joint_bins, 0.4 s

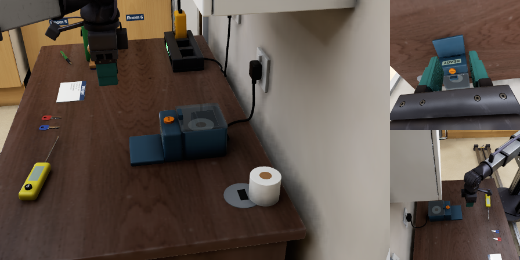R joints -40 134 99 0 -90 40, 538 404 185, 0 0 -100, 1 100 0, 46. Torso joints 628. Camera 585 -468 564, 13 84 -52, 99 -16 -1

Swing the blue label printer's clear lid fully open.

128 128 128 128 128 128 125 96
